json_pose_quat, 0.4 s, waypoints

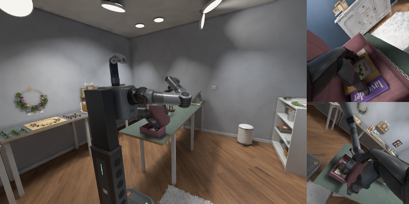R 479 -169 388, 2 0 -100, 9 100 0, 91, tips 16 -7 123, 28 100 125, 6 100 124, -17 101 121. L 508 7 37, -3 -1 -100, 9 100 -2, 96, tips 17 12 122, 29 -106 124, 6 -107 125, -18 -105 122. Base. Camera -640 -726 649, 83 52 -20, 52 -85 -4
{"right": {"position": [0.479, -0.169, 0.388], "rotation": [0.008, 0.043, 0.999, 0.001], "gripper": 0.091, "thumb": [0.016, -0.007, 0.123], "index": [0.028, 0.100, 0.125], "middle": [0.006, 0.100, 0.124], "ring": [-0.017, 0.101, 0.121]}, "left": {"position": [0.508, 0.007, 0.037], "rotation": [0.013, -0.044, -0.999, 0.008], "gripper": 0.096, "thumb": [0.017, 0.012, 0.122], "index": [0.029, -0.106, 0.124], "middle": [0.006, -0.107, 0.125], "ring": [-0.018, -0.105, 0.122]}, "base": [0.000, 0.000, 0.000]}

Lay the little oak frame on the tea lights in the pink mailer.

{"right": {"gripper": 0.084, "thumb": [0.016, -0.001, 0.123], "index": [0.028, 0.096, 0.125], "middle": [0.006, 0.095, 0.124], "ring": [-0.017, 0.096, 0.121]}, "left": {"position": [0.508, 0.007, 0.050], "rotation": [0.013, -0.045, -0.999, 0.006], "thumb": [0.017, 0.011, 0.122], "index": [0.029, -0.104, 0.124], "middle": [0.006, -0.108, 0.124], "ring": [-0.018, -0.105, 0.121]}}
